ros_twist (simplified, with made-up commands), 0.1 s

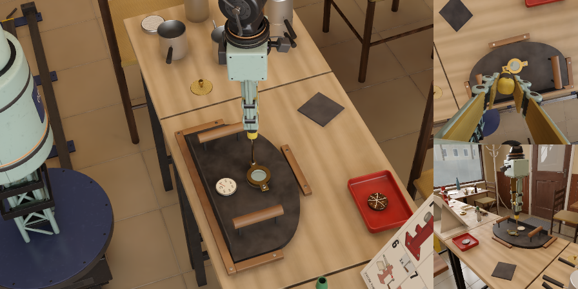R 616 -469 211, 0 0 -100, -36 -93 0, 31. Camera 283 -1513 1411, 15 63 -76, 95 -30 -6

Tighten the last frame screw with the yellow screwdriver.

twist: {linear: {x: -0.004, y: 0.002, z: 0.000}, angular: {x: -0.01, y: -0.02, z: -1.53}}
gripper: {position: 0.020}
